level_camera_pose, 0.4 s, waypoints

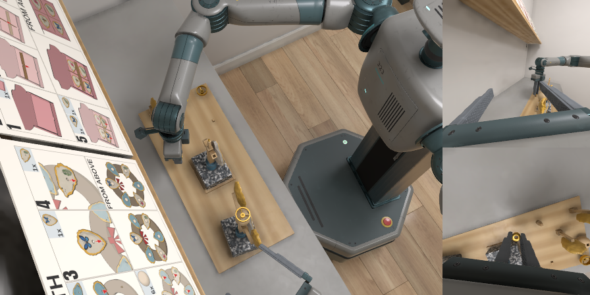R -152 1320 533, 0 100 -1, -2 1 100, 22. L 45 1116 153, -79 7 61, 58 -23 78, 128. Base. Camera 1404, -1 92 39, 100 1 0
R462830383500600499498501600022 L511779288421507561558477578128 B500500500

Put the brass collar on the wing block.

R475785381501600500548500588000
